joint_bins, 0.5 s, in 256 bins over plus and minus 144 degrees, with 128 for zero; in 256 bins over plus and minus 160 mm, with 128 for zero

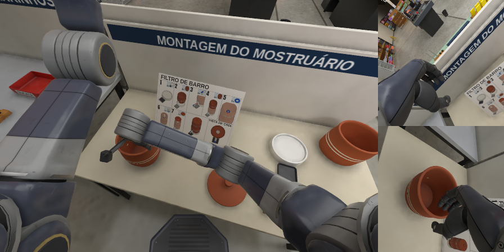R joints -25 49 -48 81 14 -94 22, 404 169 206, 3 -27 -96, 70 69 -18, 36, tips 15 22 124, 21 72 125, 4 72 125, -13 73 121, -28 75 109. L joints -4 107 -2 30 14 -98 -18, 674 119 602, 6 5 -100, -89 46 -3, 36, tips 15 -22 124, 21 -72 125, 4 -72 125, -12 -73 122, -27 -75 109. Torso joints 626. Base. Head 0 54. Camera 108 1 737, 58 0 -81, 0 -100 0

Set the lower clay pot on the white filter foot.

128 128 128 128 128 128 128 95 128 128 128 128 128 128 128 128 128 128 128 128 128 128 128 141 121 108 134 151 127 99 95 128 128 128 128 128 128 128 128 128 128 128 128 128 128 128 128 128 128 128 128 128
